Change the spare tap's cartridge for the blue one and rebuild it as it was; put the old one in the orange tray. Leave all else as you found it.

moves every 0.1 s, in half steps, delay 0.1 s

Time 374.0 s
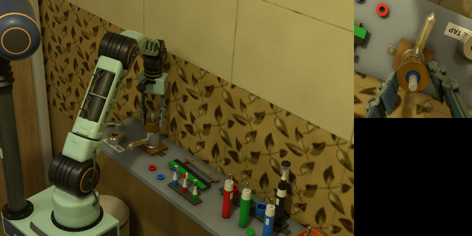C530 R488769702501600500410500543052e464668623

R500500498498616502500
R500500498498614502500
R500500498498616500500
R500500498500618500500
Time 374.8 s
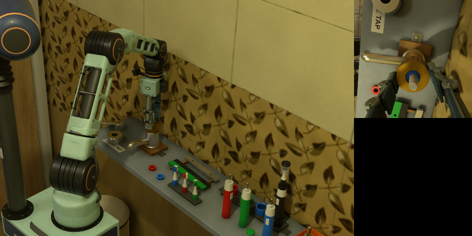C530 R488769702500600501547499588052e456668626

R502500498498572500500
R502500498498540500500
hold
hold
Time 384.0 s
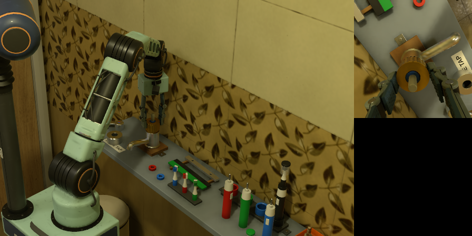C530 R488770702500600501405501470051e470669621

R500500498498614502500
R500500498498616502500
R500500498498616502500
R500500498498618502500
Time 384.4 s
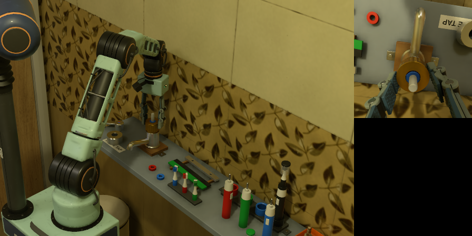C530 R488770702500600500421500561051e463668624

R500500498498616500500e485500506
R500500498498616500500
R500500498498616500500
R500500498498616500500
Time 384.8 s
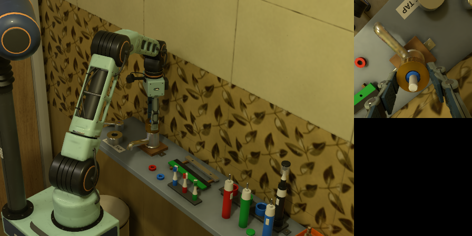C530 R488770702500600500485500599051e460668625

R500500498498616500500
R500500498498612500500
R500500498498594498500
R500500498496572501500
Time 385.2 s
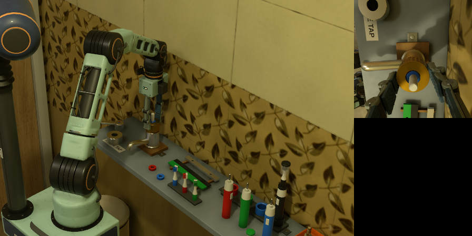C530 R488770702500600501564499577051e455668627

R502500498498540500500
hold
hold
R500502498498498500514
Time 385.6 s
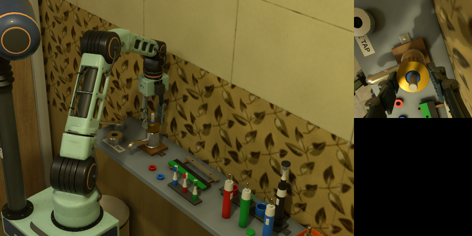C530 R488770702500600501581499559051e453668628

R500504498498496500500
R500504498498490500500
R500500500500478500500
R500500502500444500500
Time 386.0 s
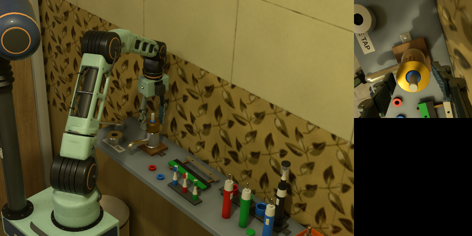C530 R488770702500600500578500563066e454668628

R500500502500410500500
R500500500500392502500
R500498500502386502500
R500498500502386500500
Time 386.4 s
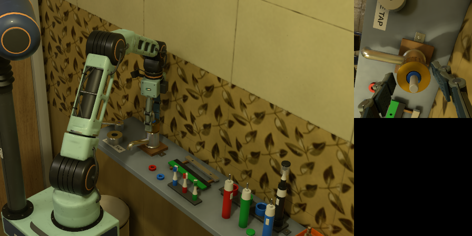C530 R488770702500600500521500598066e457668627

R500500500500386500500
R500500500500384500500
R500500500502382500500
R498498500502384500500
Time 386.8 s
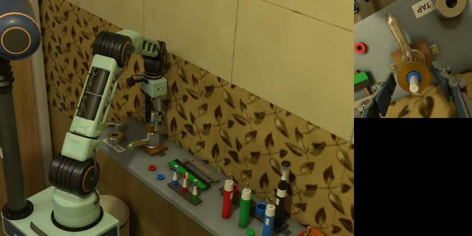C530 R488770702500600500439500579066e462668625

R498500500500386500500
R500502502500386500500
R500500502500384500500
R500498500500384500500
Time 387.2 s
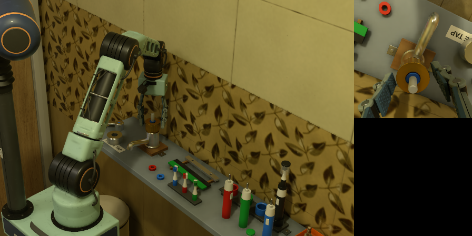C530 R488771702500600500400500505066e467669623

R500498500500386502500
R500500500502384502500
R500500500502386500500
R498500500502386500500
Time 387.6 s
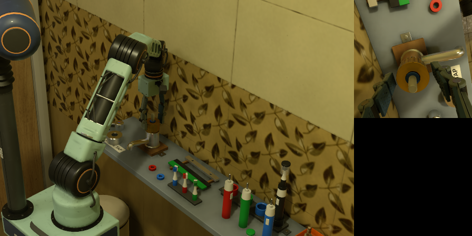C530 R488770702500600500432500427066e472670621

R498500500500388500500
R502500500500408500500
R500498502502432500473e523508493
R500498500502464500500
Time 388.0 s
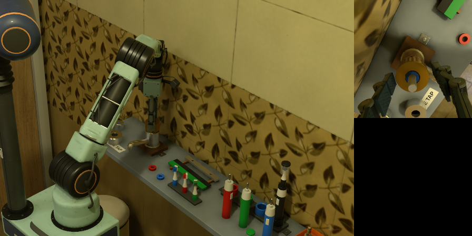C530 R488770702500600500500500400065e478672620

R500500498500488500500
R500502500500504500500
R500502500500520500500
R500502500498558500500
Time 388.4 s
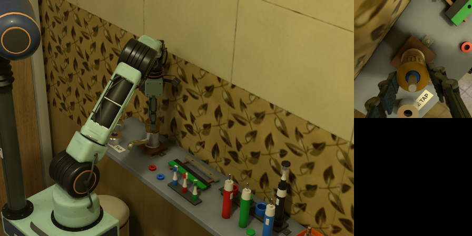C530 R488770702500600500507500400051e479672619

R500502500498592500500
R500502500498610500500
R500502500498616500500
R500502498498620500500
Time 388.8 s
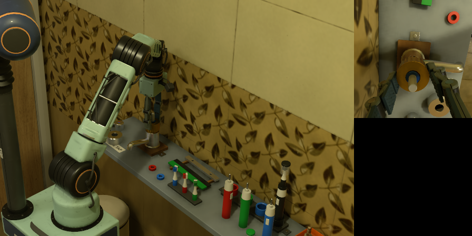C530 R488770702500600501442501418051e475671620

R500502498496618501500
R500502498496618501500
R500502498498616502500
R500502500500618500500
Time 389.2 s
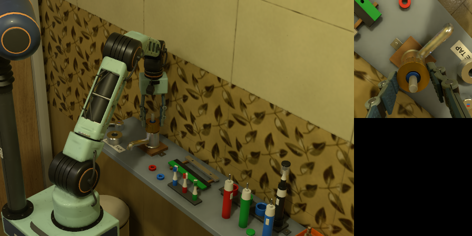C530 R488770702500600500400500492051e469669622

R500502500498620500500
R500502500498620500500
R500502500498620500500
R502502500498618500500
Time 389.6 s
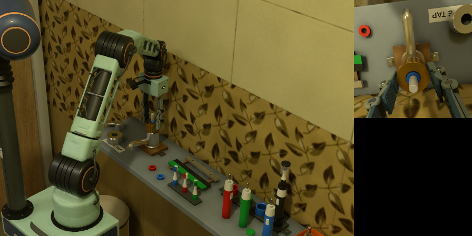C530 R488770702500600501439500580050e462668624

R502502500498618500500
R502502500498620500500
R502502498498620500500
R502502498498616498500
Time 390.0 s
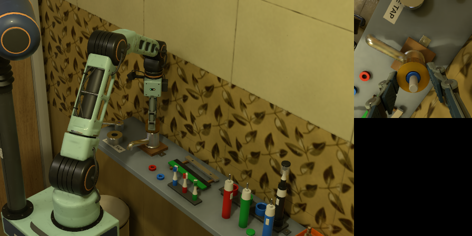C530 R488770702499600501512499599050e458668626

R502502498496614499500e483504511
R504502497496596501500
R504502497496574501500
R501500496498544500500
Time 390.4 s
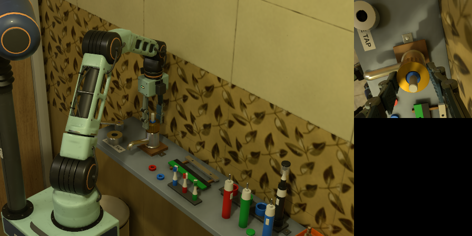C530 R488770703500600501577500564051e454668627

hold
hold
hold
R500500500500504500514
hold
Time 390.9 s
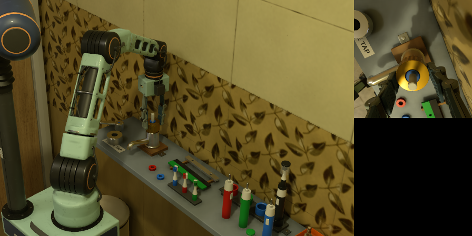C530 R488770702500600500584500554052e453668628

hold
hold
R500490502
R500472502
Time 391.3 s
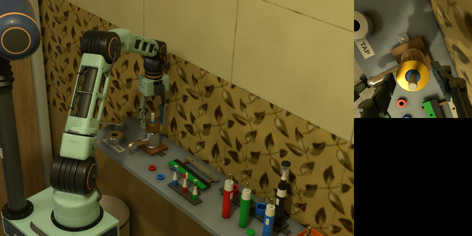C530 R488770702500600500585500553066e453668628

R500448500500498500500
R500428500
R484428504500484500500
R457450512500462500500
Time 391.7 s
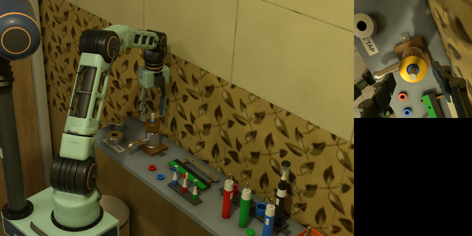C530 R488757702500600501584500555066e452666624

R434476520500438500510
R423494524500420500500
R422508522500412500500
R426516521500410500500
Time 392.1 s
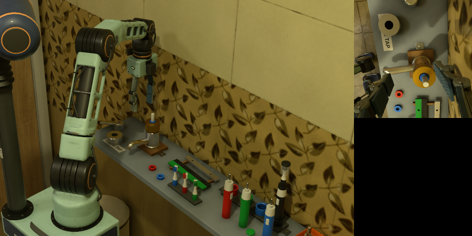C530 R476753706500600500555500583076e450665623

R434526518500410500500
R442534517500412500500
R446546516500410502500
R453556513500410502500
